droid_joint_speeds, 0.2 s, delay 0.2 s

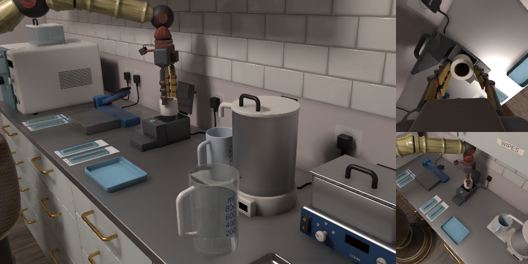R joints 74 40 13 53 0 74 21, 237 -737 165, 0 -1 -100, -100 9 0, 64. Torso joints 191. Camera -1098 -1047 519, 93 14 -34, 14 -99 -4

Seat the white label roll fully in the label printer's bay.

[0.00, 0.05, 0.02, -0.01, 0.06, -0.06, 0.10, 0.55, 0.000]
